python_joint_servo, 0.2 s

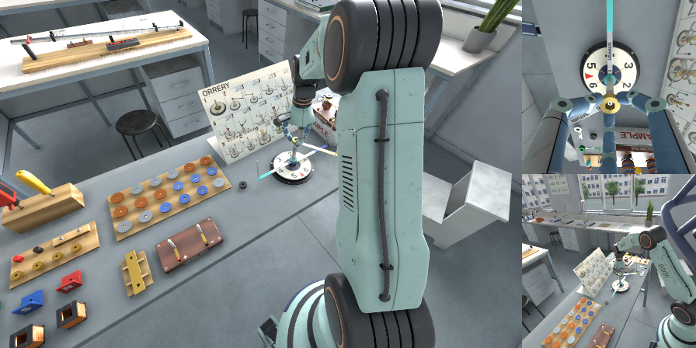R joints 29 29 92 3 54 1, 456 -262 1004, -1 -2 -100, 85 -52 0, 24, tips 0 -18 145, 18 10 145, -18 11 146. Torso joints 294. Base. Camera 35 168 1540, 52 -35 -78, -55 -84 0
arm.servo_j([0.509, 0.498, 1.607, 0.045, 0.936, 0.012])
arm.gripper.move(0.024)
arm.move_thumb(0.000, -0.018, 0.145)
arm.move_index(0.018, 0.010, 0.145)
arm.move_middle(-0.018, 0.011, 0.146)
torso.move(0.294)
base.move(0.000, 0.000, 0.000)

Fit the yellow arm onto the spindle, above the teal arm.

arm.servo_j([0.506, 0.531, 1.627, 0.047, 0.883, 0.012])
arm.gripper.move(0.009)
arm.move_thumb(0.000, -0.002, 0.137)
arm.move_index(-0.004, -0.002, 0.132)
arm.move_middle(0.006, -0.002, 0.132)
